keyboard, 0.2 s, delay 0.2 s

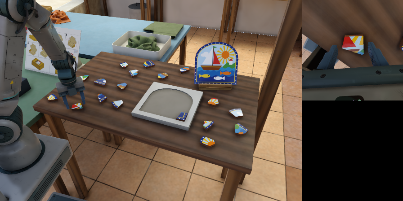R -372 659 830, 0 100 0, 90 0 44, 62. Base. Camera 690, -2 62 79, 100 3 0

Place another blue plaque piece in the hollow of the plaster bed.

> f2 x25
